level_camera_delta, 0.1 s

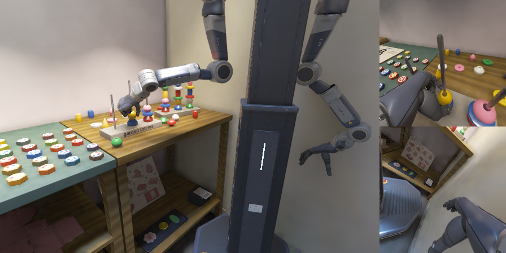R 580 466 799, 0 100 0, -62 0 78, 96, tips 15 -12 123, 21 106 124, 4 106 125, -13 107 122, -28 104 102. L -270 249 895, 0 85 53, 100 0 -1, 22, tips 15 -20 124, 15 -71 125, 7 -45 63, -10 -43 56, -22 -42 51. Base. Camera 1172, 0 32 95, 100 -1 0

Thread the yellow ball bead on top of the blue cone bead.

R500500500 L500501500500500500485t500487498i501512497m500500500r500500500l501500500 B500500500
